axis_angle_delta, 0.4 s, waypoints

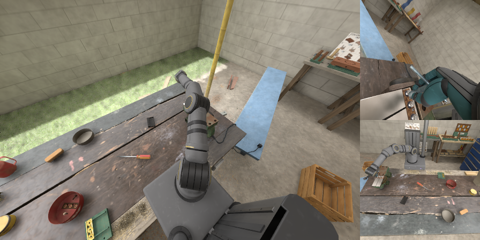R 395 -368 982, -20 1 -98, -85 -50 17, 3, tips 12 30 104, 21 46 105, 5 46 105. Base. Head -38 52. Camera -1 110 1561, 49 -39 -78, -62 -78 0

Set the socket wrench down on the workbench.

position: 7.2 7.4 1.3; rotation: 0.02 -0.10 0.99 33.1; gripper: 0.0; thumb: 0.2 0.8 -0.3; index: -0.2 -0.4 -0.2; middle: 0.0 -0.3 -0.1
base: 0.0 0.0 0.0
head: 0.9 0.0
